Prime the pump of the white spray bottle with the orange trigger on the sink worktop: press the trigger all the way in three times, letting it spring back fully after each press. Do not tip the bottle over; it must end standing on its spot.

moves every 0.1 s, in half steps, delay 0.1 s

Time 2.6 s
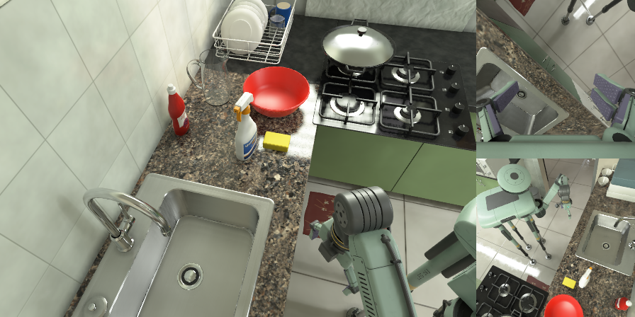C554 R542680303500600501549501413120e563663227

hold
R498500502500506502500
R494502506498514508497
R491504512495522512500
R489506516493528516497
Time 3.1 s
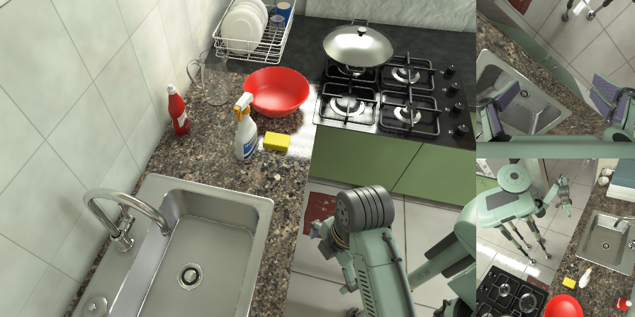C554 R541680305494600499539501408117e562663228

R487506517493532518500
R487504517491534518500e491500514
R487504517491534518500e493498514
R489504518489534518496e491498514
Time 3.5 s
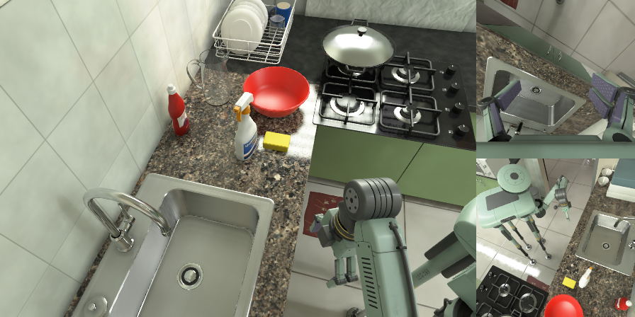C554 R538681309480598496515499401114e560663231

R489504518489534518500e489500514
R489504518487534517497e489500516
R487504519487534517500e489500516
R487502519485534515500
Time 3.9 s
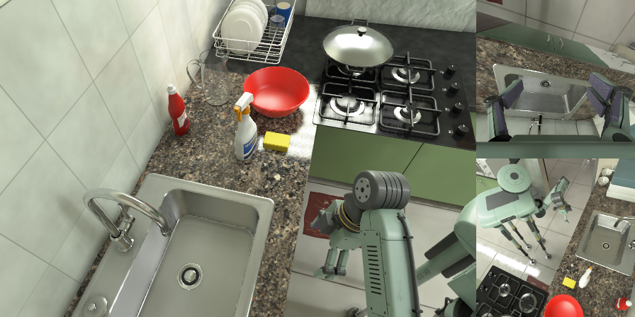C554 R536682313467594493491490401109e557663235

R489502520485532515500
R489502522485532515495
R487502521483532515500
R487502521481532515496
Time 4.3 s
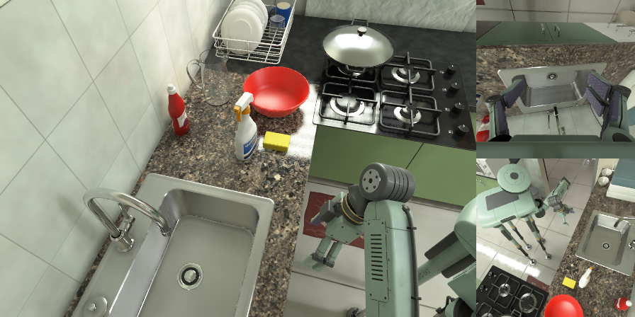C554 R533683317456589491470476407103e555663238

R489502522483532513500
R489502524481532513500
R487502525481530513500
R487500525479532515496
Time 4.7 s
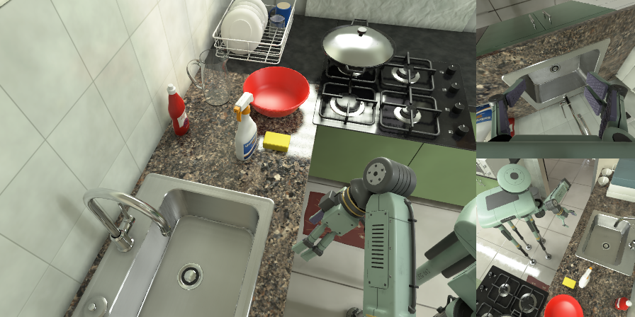C554 R531683321446584491455463419102e554663243

R487500525479530513500e489504520
R487500527479530513497e487506523
R487502529479530513500e487504523
R487502527477530513500e491502520
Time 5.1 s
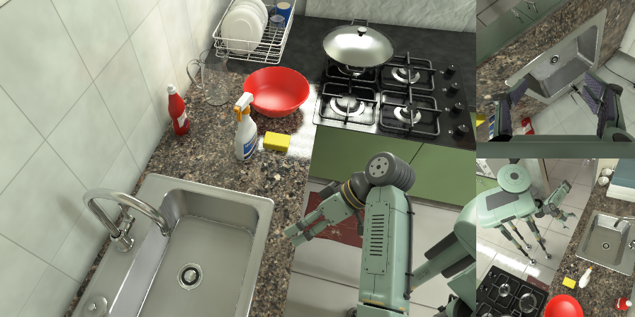C554 R528683327437577492444447437096e552663247

R487500529477530513500e491502522
R487500531477530513496e491502522
R486500533477530513500e491502522
R486500533475528513496e491502524
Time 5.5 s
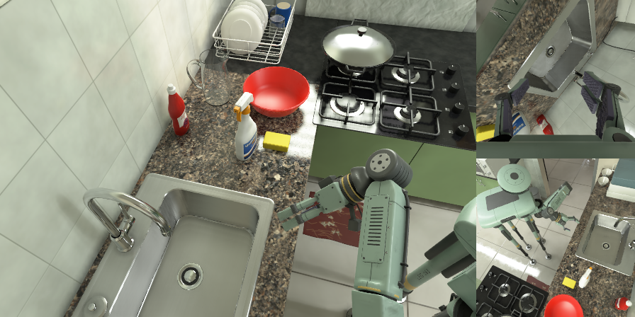C554 R525683333428569494438432460092e550663252

R484500533475528511500e493502524
R486500535475528513500e493502524
R486500533475526513500e493502522
R486500537475526513496e493502524
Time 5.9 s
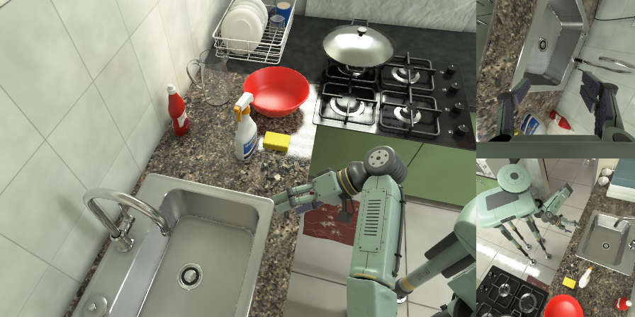C554 R522683341421562497439422486089e548664257

R484500537475526511500e493504522
R486500539473528513497e493504524
R486500539473526513500e493504522
R488500541473526513500e495502524
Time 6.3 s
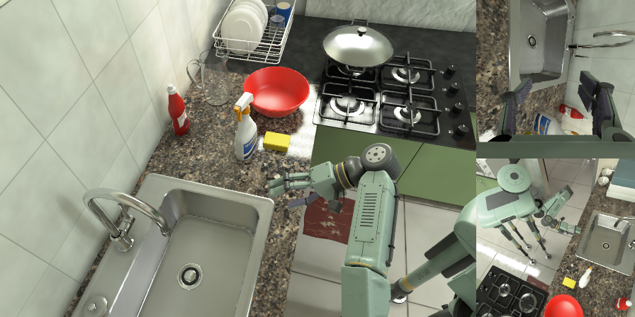C554 R519683349416554501446417513083e547664262

R486500541473526513500e493506524
R488500543473526513497e483518527
R488502545471526513500e474534535
R488502545473524515500e476534535
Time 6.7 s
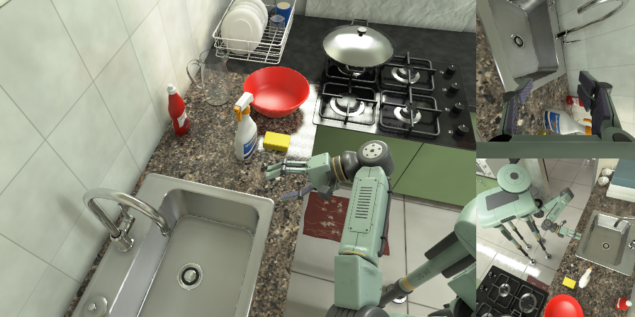C554 R516683359412547507460418541080e544668268

R488502545473524515500e487520527
R488500547471524515500e487520527
R490500548471524515500e491516528
R490502550473524515500e493514524
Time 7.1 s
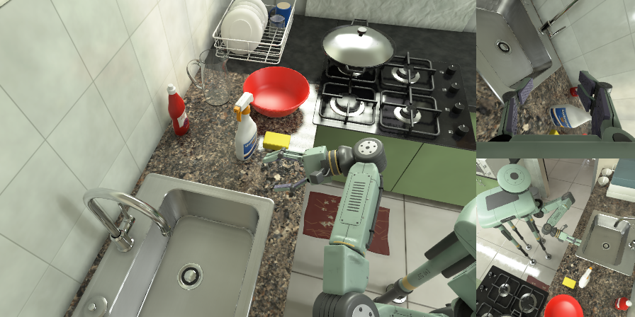C554 R514683369409539514478426563080e541672275

R490500550473524515500e491518526
R492500550473524517500e489522528
R492502552473522517500e489526529
R494502552473522517500e491526530
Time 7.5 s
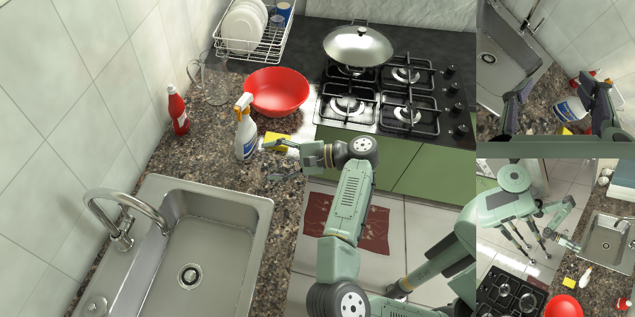C554 R512684378408533521495436577080e539676281

R494502552471522517500e491528530
R496502552471522519500e495518526
R498502552473522519500e497516524
R497502554473522521500e495520526
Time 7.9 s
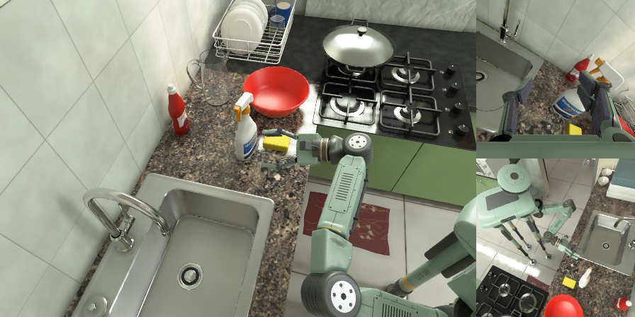C554 R511684389408526529514454588080e538680287

R499504556473522521500e493528528
R499504556473520521500e495526528
R503504554473520521500e499516524
R504502552473520523500e499518524
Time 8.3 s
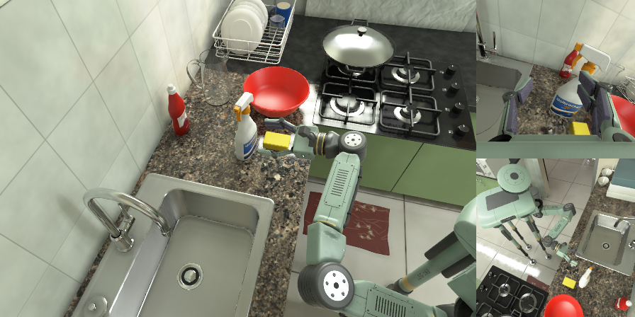C554 R511685402410518539535479591080e537685293

R506502550475518521500e499518522
R504504544479516519500
R504502536483512515500
R503502524489510512500
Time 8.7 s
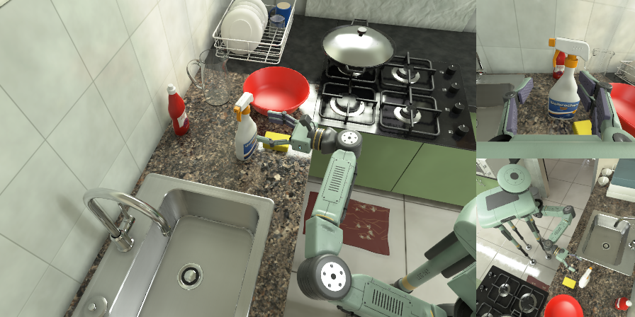C554 R512685411412513545545497589080e538687297

R503502516494506506500
hold
hold
R500500500500500502500
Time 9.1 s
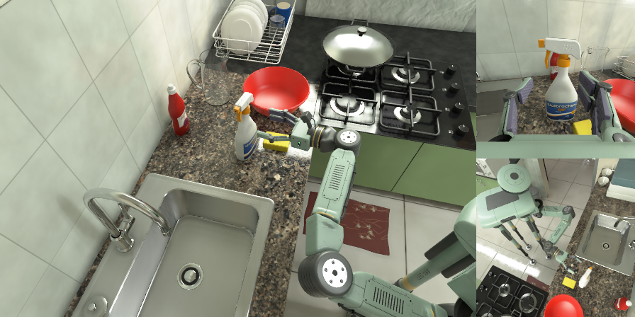C554 R513685412413513547547500588080e538686298

hold
hold
R496500502
R479506511500502498500
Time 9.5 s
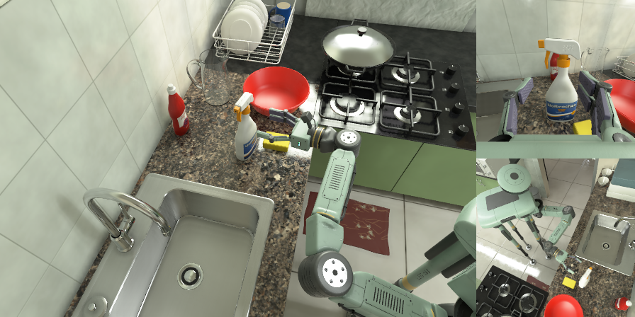C554 R513685412412512547547500588080e538686298

R459512524500504498500
R440514533500506500500
R432510539500508500500
R436504537
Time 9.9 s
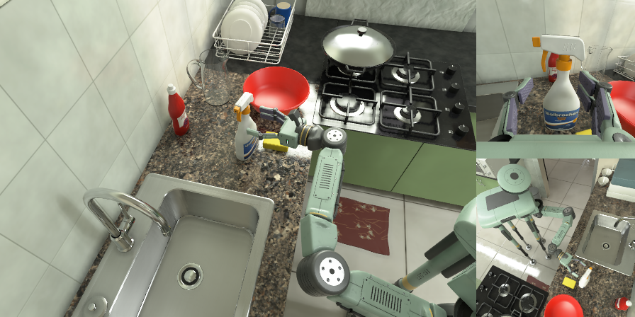C554 R501688419414513550550500586080e538690300

R446500532500502500494
R463498524
R475498513500502500488
R488498507
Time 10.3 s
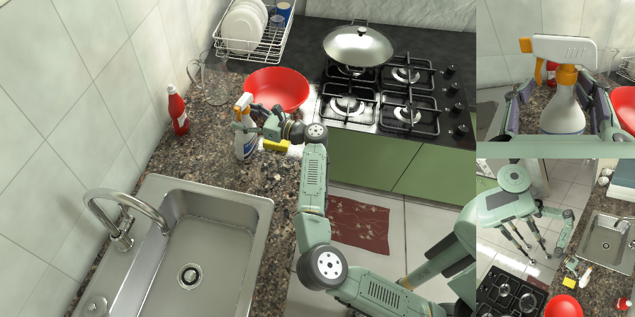C554 R492688424415513551551500586068e538692303

R494498504
hold
hold
hold
R504498502500498502491
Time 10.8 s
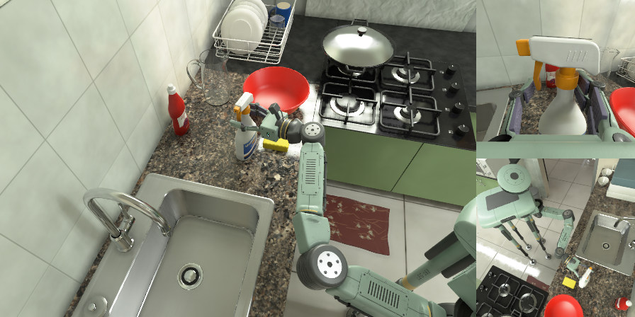C554 R492687424415513551552500586068e538692304

R508498506500498502476
R510498508
R508498508
R506500506
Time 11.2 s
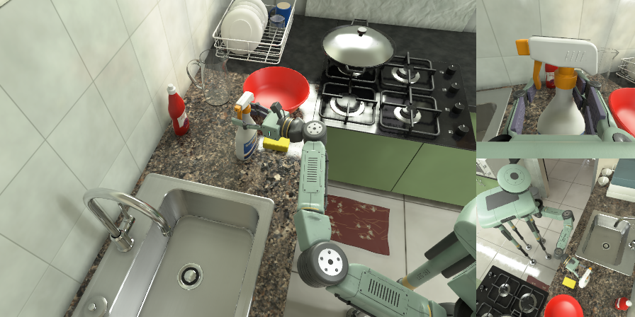C554 R494687426415512551551500586055e539692305

R502500502500500502500
hold
R500498500498500502490
hold
